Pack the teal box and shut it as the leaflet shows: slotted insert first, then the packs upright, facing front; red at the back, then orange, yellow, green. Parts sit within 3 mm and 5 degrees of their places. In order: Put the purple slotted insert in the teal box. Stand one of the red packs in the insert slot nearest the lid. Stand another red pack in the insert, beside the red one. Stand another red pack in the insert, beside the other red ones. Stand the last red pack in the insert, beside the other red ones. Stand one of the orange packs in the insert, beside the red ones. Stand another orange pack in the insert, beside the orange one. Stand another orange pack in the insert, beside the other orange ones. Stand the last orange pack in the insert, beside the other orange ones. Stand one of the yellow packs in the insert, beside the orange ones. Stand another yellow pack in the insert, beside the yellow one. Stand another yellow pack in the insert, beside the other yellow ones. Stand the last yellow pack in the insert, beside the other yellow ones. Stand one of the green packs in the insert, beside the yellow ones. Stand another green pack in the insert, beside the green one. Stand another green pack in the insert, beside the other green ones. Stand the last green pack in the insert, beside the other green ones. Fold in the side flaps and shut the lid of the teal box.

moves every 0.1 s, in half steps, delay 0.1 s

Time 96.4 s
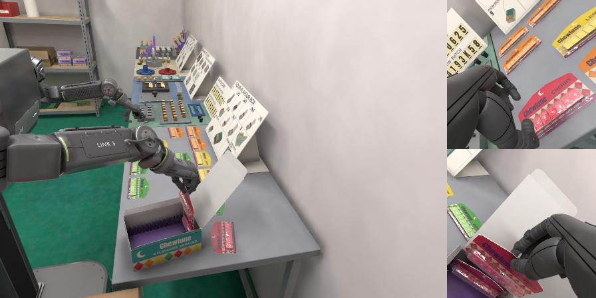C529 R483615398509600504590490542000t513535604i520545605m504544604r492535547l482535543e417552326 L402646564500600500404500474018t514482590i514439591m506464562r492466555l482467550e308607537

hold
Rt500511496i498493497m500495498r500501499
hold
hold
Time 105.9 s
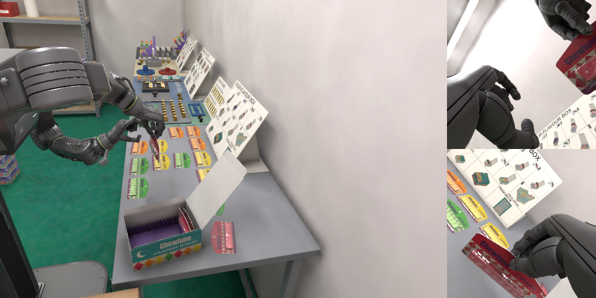C529 R453602445507600505587492548000t513535605i520545605m506544606r491534548l482534543e432535359 L436612478590522539479598494018t514482591i514439591m506464562r491466554l482467549e330636502

R556530376498506498500e458534393 L574474559480524548500e575482565
R556528378500506498500e453540398 L588472562485520541500e603468582
R558528380500506498500e451554404 L599472566491512527500e607462572
R558530382498506500500 L599472566e597464551
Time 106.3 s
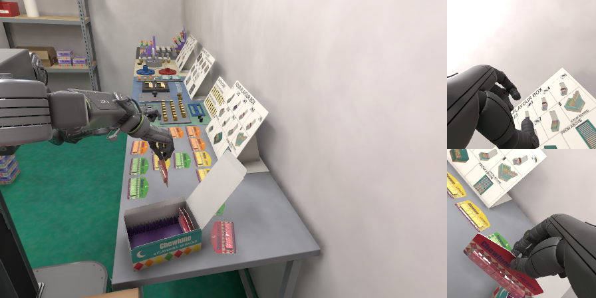C529 R464607422508600505589491545000t512535604i520545605m503543606r492535548l482535543e425541339 L449609488582552522449585487018t513482591i514439591m506464562r491466555l482467550e340634512

R559530388498506498500e453552432 L580476553e573472530
R558528400e461546449 L558482539e552480518
R551524427498504498500 L530488520
R539516456 L513494510
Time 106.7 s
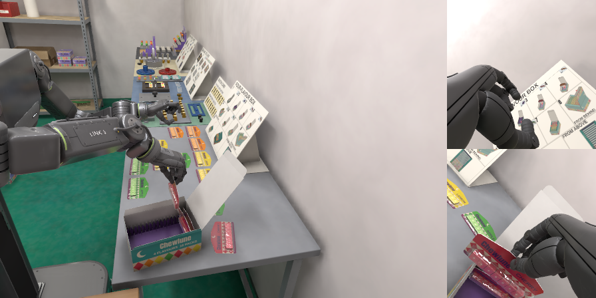C529 R476614400509600505590490543000t512535605i520545605m503543606r492535548l482535543e415552324 L465606499580558519444582487018t513482591i514439591m506464562r491466556l482467550e355628520

R522508482
R509502495
hold
hold
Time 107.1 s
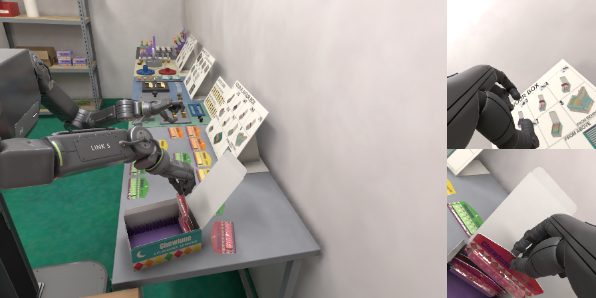C529 R480615396509600504590490542000t512535605i520545605m503543606r492535548l482535543e415553324 L466605499579558519444582487018t513482591i514439591m506464562r491466556l482467550e356628520

hold
R498498502
hold
R498498504
R498498504 L496500502
hold
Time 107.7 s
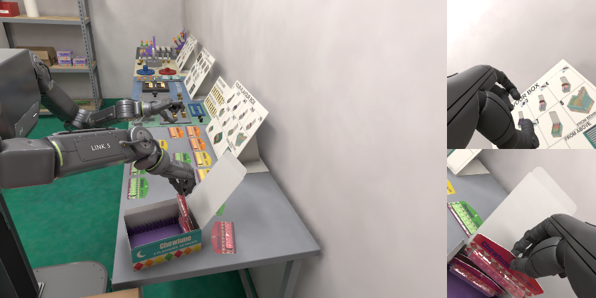C529 R480615397509600504590490542000t512535605i520545605m503543606r492535548l482535543e416553324 L466605499580558519444582487018t513482591i514439591m506464562r491466556l482467550e356628520

hold
L498498502
Rt500515494m501492496r500501499
hold
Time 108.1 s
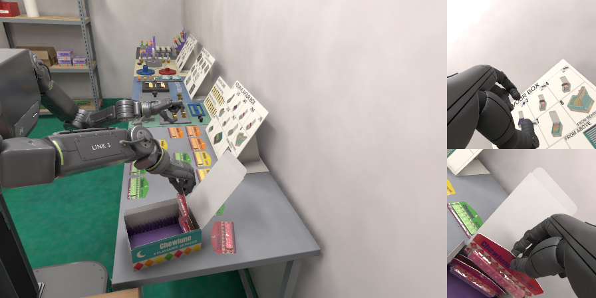C529 R480615397509600504590490542000t512535604i520545605m503543606r492535548l482535543e416553324 L466605499580558519444582487018t513482591i514439591m506464562r491466556l482467550e355628520

R498504502502496500500
R496514502502492498500
R494520499502488498500
R494520499502488496500
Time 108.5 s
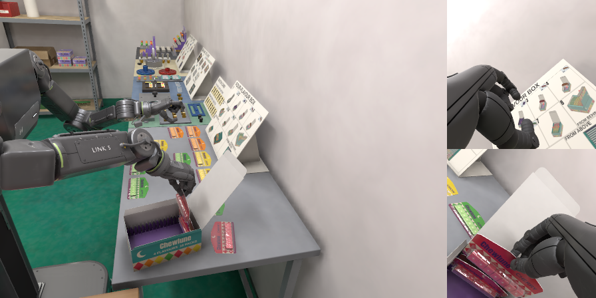C529 R480617397509599505589490544000t512535604i520545605m504544606r492536547l482535543e416553324 L466605499580558519444582487018t513482591i514439591m506464562r491466556l482467550e355628520

R496524500502490498500
R496534500
R498542502
R498544502
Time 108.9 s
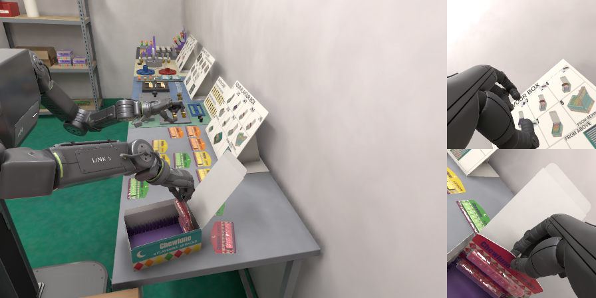C529 R480624397510599506586488549000t512535604i520545605m504544606r492536547l482535543e416557324 L466605499580558519444582487018t513482591i514439591m506464562r491466556l482467550e355628520

R498538502
R498530500
R496520500
hold
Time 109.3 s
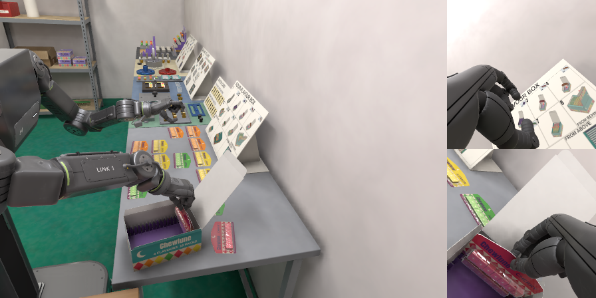C529 R480629397510599507586488549000t512535604i520545605m504544606r492536547l482535543e417559325 L466605499579558519444582487018t513482591i514439591m506464562r491466556l482467550e355628520

hold
R498498502
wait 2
R498504500498502500500
R498508500498506500500
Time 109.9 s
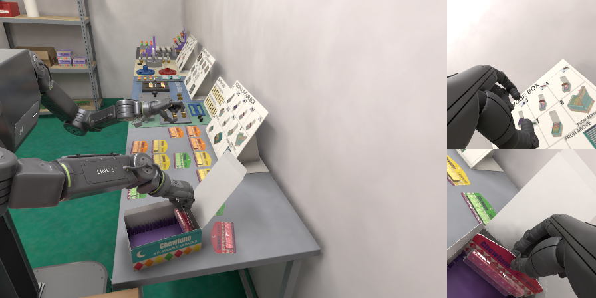C529 R480630397510599506586488549000t512535604i520545605m504544606r492536547l482535543e417560325 L466605499580558519444582487018t513482591i514439591m506464562r491466556l482467550e355628520

R498516500
R498522502
R498526502
R498524502
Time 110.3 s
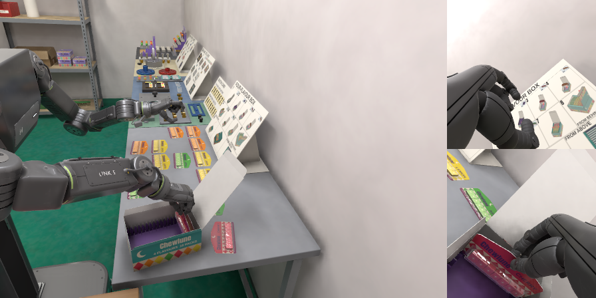C529 R480634397510599505588489547000t512535604i520545605m504544606r492536547l482535543e418561325 L466605499580558519444582487018t513482591i514439591m506464562r491466556l482467550e355628520

R498516502
hold
hold
R498498500
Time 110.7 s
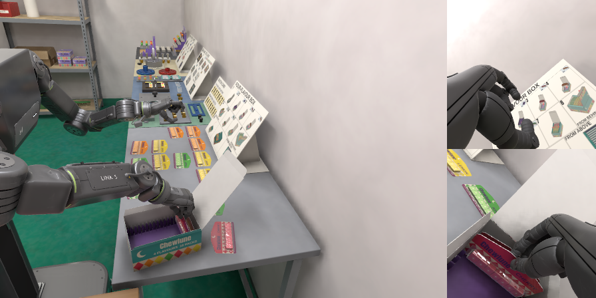C529 R480637397510599505588489547000t512535604i520545605m504544606r492536547l482535543e419563326 L466605499580558519444582487018t513482591i514439591m506464562r491466556l482467550e355628520

hold
hold
hold
R498498500
R498498498
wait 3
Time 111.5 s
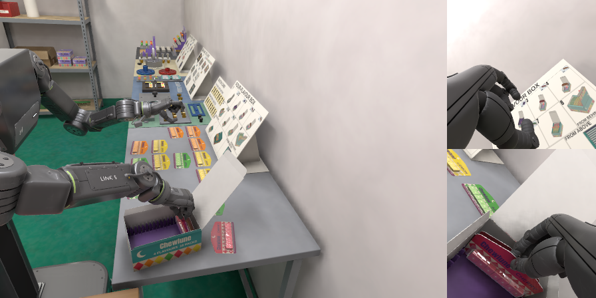C529 R480637396510599505588489547000t512535604i520545605m504544606r492536547l482535543e418563326 L466605499580558519444582487018t513482591i514439591m506464562r491466556l482467550e355628520

R498500502t501511496i498494498m500493497
Rt500504499i499498499m500498499e506496503
R498502502t500499500i500501500m500501500
R498500500t500499500
R498492500t500499500i501502500m500502500
R498482500t500498500i500503500m500503500
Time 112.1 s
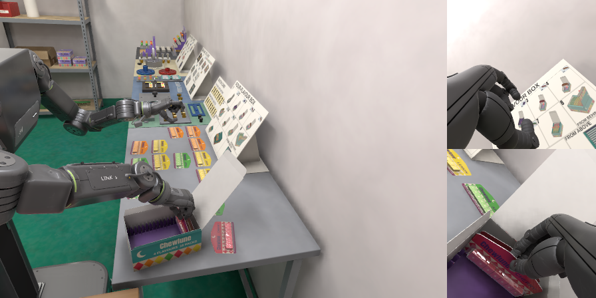C529 R480637396510599505588489547000t512533605i520546605m505545606r492536547l482535543e419562326 L466605499580558519444582487018t513482591i514439591m506464562r491466556l482467550e355628520

R496472500t500494499i500506500m500506499r500500501l500500501
R492462499t500492499i500507500m500508499r500498503l500499503
R490440497i500504500r500499505l500499502
R486418496t501498500i500501500m500502500r500499503l500499504e478464481
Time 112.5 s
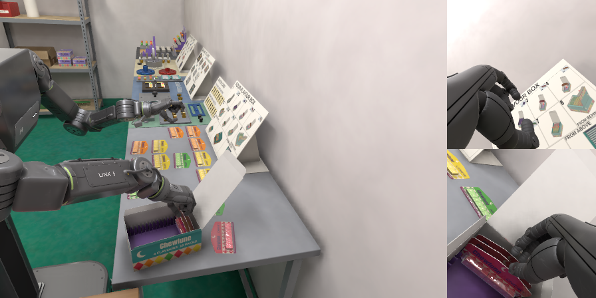C529 R480633396510599505588489547010t512528604i520552605m505551605r492535548l482534544e417561325 L466605499580558519444582487018t513482591i514439591m506464562r491466556l482467550e355628520

R488404497t501495500i500505500m501505500r500500502e476460481
R490402497t500490500i500511500m501510500r500500502l501499503e479460488
R492420499t500485500i500515500m500514500l501499502
R496442500m500511500r500500502l500500501
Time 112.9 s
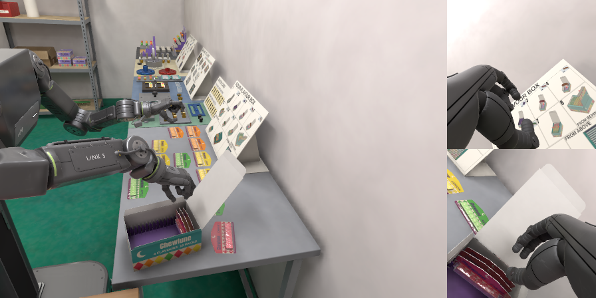C529 R478617395510599506588488547024t513522604i520558605m505558605r492534552l482533548e413555322 L466605499580558519444582487018t513482591i514439591m506464562r491466556l482467550e355628520

R498470502r500500502l500500501
hold
R498496500
Rr500500501
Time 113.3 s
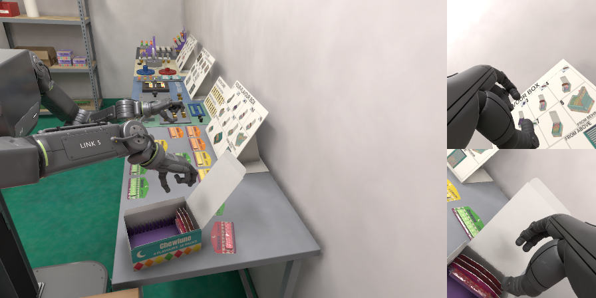C529 R478610395510599505588489547046t512510604i520569605m505569605r492534555l482533550e412552321 L466605499580558519444582487018t513482591i514439591m506464562r491466556l482467550e356628520

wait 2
R498498502 Lt501502503i500497505m499500504
Lt501509510i501488512m499497519
Lt500520513i502479512m499479536
Lt499523509i504478506m500458536
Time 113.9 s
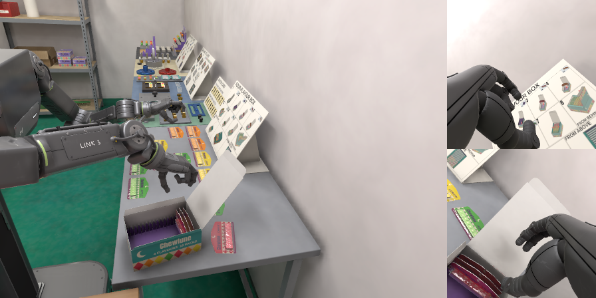C529 R478610395510599505588489547046t513510604i520569605m505569605r492534555l482533550e412552321 L466605499580558519444582487023t514485595i514434598m505464569r491466556l482467550e356628520

Lt499518503i505486501m501451522
Lt499509499m501469506
Lt499504499m501484500
hold
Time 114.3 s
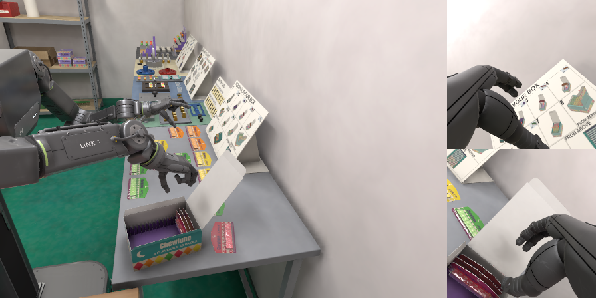C529 R478610395510599505588489547046t513510604i520569605m505569605r492534555l482533550e412552321 L466605499580558519444582487081t513509604i519411604m505416606r491466556l482467550e356628520

hold
Rt500498501i499503501m500496499
Rt500492501i497510501m499485491
Rt500485500i495516500m499473477
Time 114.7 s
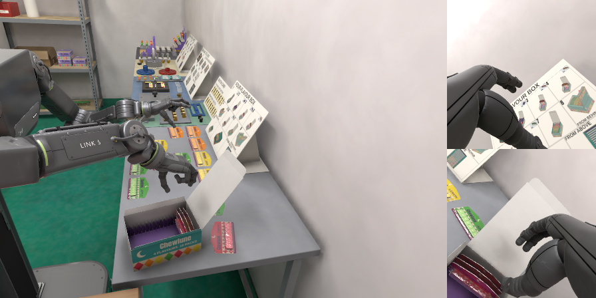C529 R478610395510599505588489547047t512509604i520570605m505568605r492534555l482533550e412552321 L466605499580558519444582487081t512510603i520411604m506410605r491466556l482467550e356628520

Rt500483499i494516498m500474467
Rt500488498m501485469
hold
hold
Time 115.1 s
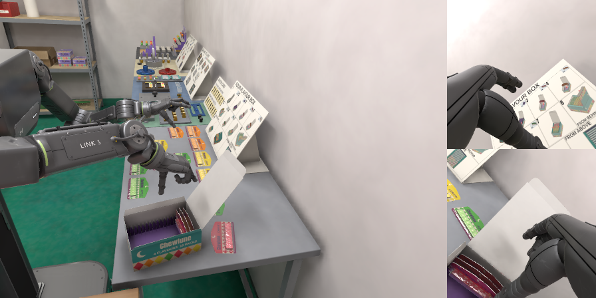C529 R478610395510599505588489547059t512491604i514588604m505538571r492534555l482533550e412552321 L466605499580558519444582487081t512510603i520411604m506410605r491466556l482467550e356628520

Rt500499500m500500497
hold
B503500497
B512501490
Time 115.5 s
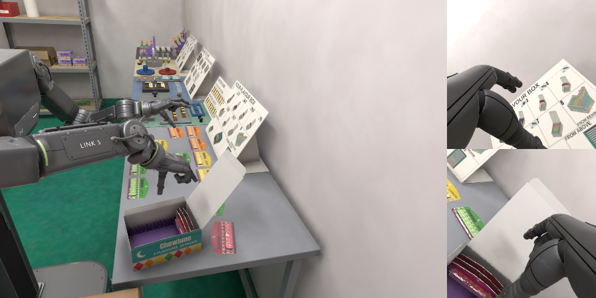C529 R478610395510599505588489547061t512489603i513588604m505537563r492534555l482533550e412552321 L466605499580558519444582487081t512510603i520411604m506410605r491466556l482467550e356628520

B524503480
B535504471
B544504464
B549504460
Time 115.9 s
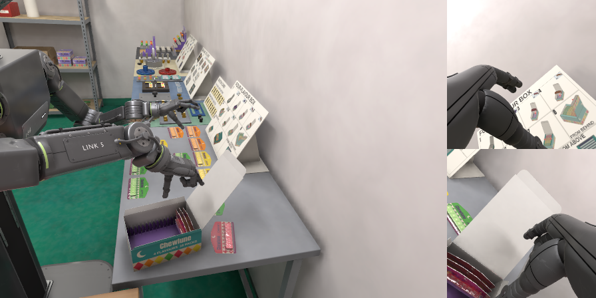C529 R484610390511599505590488542060t512490603i513588604m505537563r492534555l482533550e415552320 L478605495581557515444582490081t512510603i520411604m506410605r491466556l482467550e370628522

B550504458
B549504459
B544503463
B537503469
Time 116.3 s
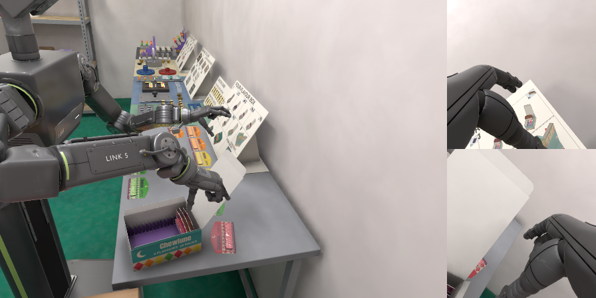C529 R502610377511599503595489529060t512490603i513588604m505537563r492534555l482533550e423552316 L510605481582558503442582498081t512510603i520411604m506410605r491466556l482467550e409628523

B527503478
B515502487
hold
hold
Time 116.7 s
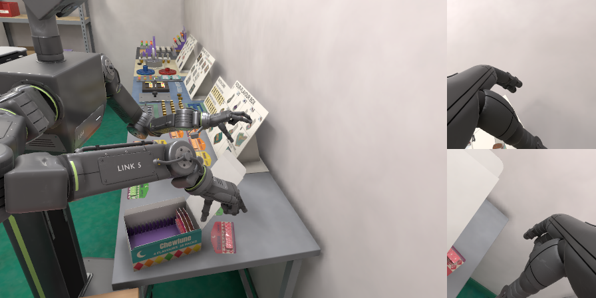C529 R508610370511599503597489524060t512490603i513588604m505537563r492534555l482533550e424552314 L523606474582558499442582501081t512510603i520411604m506410605r491466556l482467550e420628522

hold
hold
hold
hold
